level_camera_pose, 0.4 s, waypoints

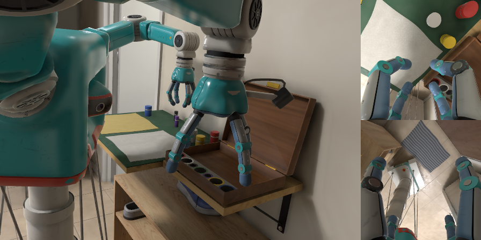R 64 188 438, -1 100 -1, -84 -1 -54, 126, tips 0 -73 123, 72 0 123, 0 72 123, -72 0 123. L 23 256 1081, -1 100 0, 90 1 43, 43, tips 0 28 123, 28 0 123, 0 -28 123, -28 0 123. Base. Camera 427, 2 29 96, 100 -8 0
R516547360499600499416499446126t500500500i500500500m500500500r500500500 L506564520499600500590501543043t500500500i500500500m500500500r500500500 B500500500

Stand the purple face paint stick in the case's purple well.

L505570543499600500563500578043i500500501m500500501r500500501
